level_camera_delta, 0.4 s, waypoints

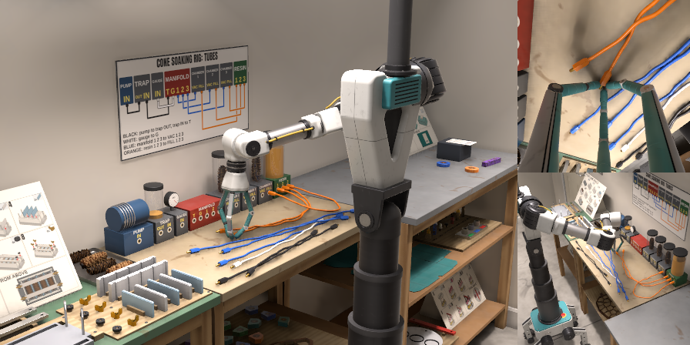R -81 772 2079, -6 100 -6, 73 0 -68, 10, tips 0 -14 198, 10 6 197, -7 4 197. Base. Camera 1634, 0 26 96, 100 0 0

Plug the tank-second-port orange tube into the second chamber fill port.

R495453507500495499511t500496502i506503502m492505503
